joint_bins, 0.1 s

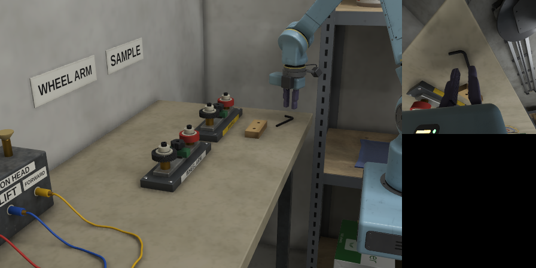R joints 61 27 32 121 -35 44 -90, 401 -244 903, 0 -1 -100, -91 41 -1, 17. Torso joints 467. Camera 190 1119 1337, 33 -87 -36, -94 -34 -3

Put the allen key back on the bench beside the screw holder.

132 121 132 123 132 140 118 61 128
